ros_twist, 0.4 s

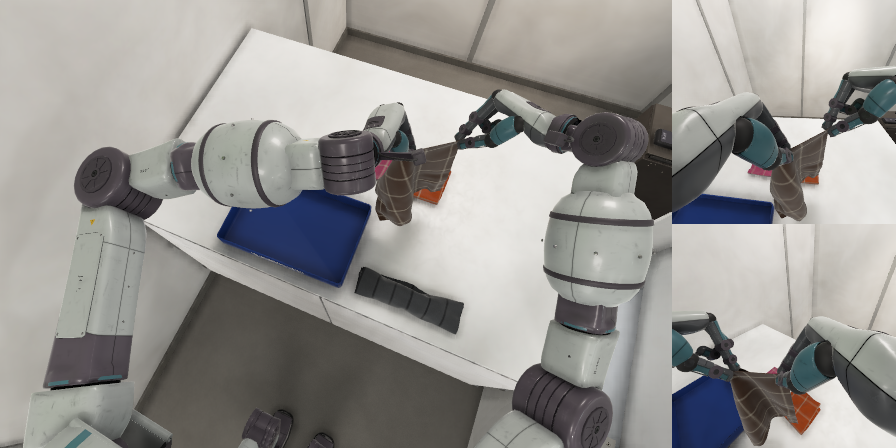R 906 -96 1178, -28 56 -78, 83 54 9, 0, tips 21 47 154, 25 63 155, 9 56 78. L 833 -2 1178, 28 -38 -88, -89 -44 -9, 0, tips 23 -45 154, 25 -64 155, 9 -54 91. Base. Camera 404 -83 1847, 30 20 -93, 45 -89 -4

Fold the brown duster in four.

right_twist: {linear: {x: 0.000, y: 0.000, z: 0.000}, angular: {x: 0.00, y: 0.00, z: 0.00}}
right_gripper: {position: 0.000}
right_thumb: {thumb_x: 0.000, thumb_y: 0.000, thumb_z: 0.000}
right_index: {index_x: 0.000, index_y: 0.000, index_z: 0.000}
right_middle: {middle_x: 0.000, middle_y: 0.000, middle_z: 0.000}
left_twist: {linear: {x: 0.000, y: 0.000, z: 0.000}, angular: {x: 0.00, y: 0.00, z: 0.00}}
left_gripper: {position: 0.000}
left_thumb: {thumb_x: 0.000, thumb_y: 0.000, thumb_z: 0.000}
left_index: {index_x: 0.000, index_y: 0.000, index_z: 0.000}
left_middle: {middle_x: 0.000, middle_y: 0.000, middle_z: 0.000}
cmd_vel: {linear: {x: 0.000, y: 0.000}, angular: {z: 0.000}}
